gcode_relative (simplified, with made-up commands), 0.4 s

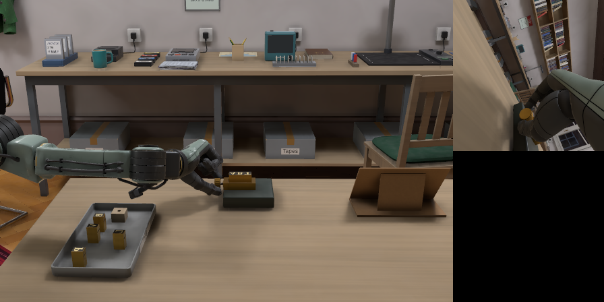R 760 98 44, 61 35 -71, 0 90 44, 14, tips 19 33 149, 21 78 150, 8 54 75, -13 50 68. Base. Camera 825 -1101 550, -3 94 -33, 100 3 -1

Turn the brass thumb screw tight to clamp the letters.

G91 G1 X0.6 Y1.6 Z0.9 A-16.5 B-0.1 C0.1 S19.6
M100 (thumb) 0.8 -3.3 0.1
M100 (index) -0.2 5.0 0.7
M100 (middle) 0.0 -2.7 9.8
M100 (ring) 0.0 -1.9 9.8
